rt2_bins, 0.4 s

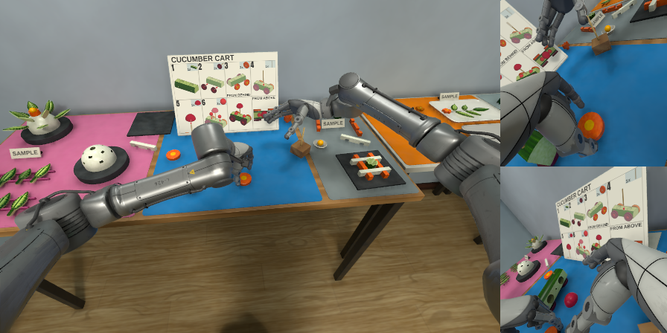R 745 -153 135, -35 82 -46, 93 37 -3, 104, tips 9 -10 133, 24 110 136, 7 112 135, -11 113 131. L 633 -36 29, -2 -6 -100, -87 50 -2, 39, tips 12 -12 134, 16 -89 136, 7 -47 80, -11 -43 71. Base. Camera 138 -9 556, 71 -6 -71, -9 -100 0

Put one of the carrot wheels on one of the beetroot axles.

0 128 128 128 128 128 128 0 128 128 128 128 128 128 128 128 128 128 128 128 128 128 119 128 128 128 158 128 128 128 128 128 128 128 128 128 128 128 128 128 128 128
